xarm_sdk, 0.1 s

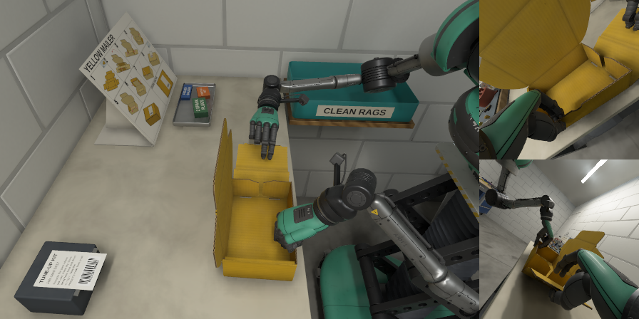R 487 -160 77, 8 64 -77, 9 76 64, 30, tips 15 24 125, 23 69 125, 6 70 125, -10 40 66, -21 39 60. L 433 97 55, -9 0 -100, -100 3 9, 0, tips 15 -40 124, 23 -51 124, 6 -52 125, -10 -41 57, -22 -41 51. Base. Camera 545 483 670, 2 -72 -69, -100 -4 2
right.set_servo_cartesian([487.0, -159.8, 76.9, 140.2, 0.2, 173.4])
right.set_gripper_position(270)
right.move_thumb(15.1, 24.0, 124.5)
right.move_index(23.2, 69.2, 125.3)
right.move_middle(6.2, 69.7, 125.0)
right.move_ring(-10.4, 40.4, 65.9)
right.move_little(-21.4, 39.0, 60.0)
left.set_servo_cartesian([433.4, 97.3, 55.3, 174.9, -0.2, -91.6])
left.set_gripper_position(0)
left.move_thumb(14.5, -40.1, 124.1)
left.move_index(22.7, -51.5, 124.1)
left.move_middle(6.3, -51.5, 124.7)
left.move_ring(-9.8, -41.2, 56.7)
left.move_little(-21.6, -41.3, 51.0)
base.move(0.0, 0.0, 0.0)

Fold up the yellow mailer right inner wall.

right.set_servo_cartesian([484.7, -149.5, 92.3, 145.2, -0.3, 170.2])
right.set_gripper_position(267)
right.move_thumb(15.6, 24.7, 124.1)
right.move_middle(6.1, 70.2, 124.6)
right.move_ring(-10.5, 40.4, 65.9)
right.move_little(-20.4, 38.2, 60.6)
left.set_servo_cartesian([432.0, 97.6, 45.3, 174.2, 0.0, -91.6])
left.move_thumb(21.9, -81.8, 98.7)
left.move_index(19.3, -33.7, 114.9)
left.move_middle(4.5, -31.5, 112.5)
left.move_ring(-10.2, -42.5, 55.8)
left.move_little(-21.1, -40.9, 51.1)
base.move(0.0, -0.1, 0.0)
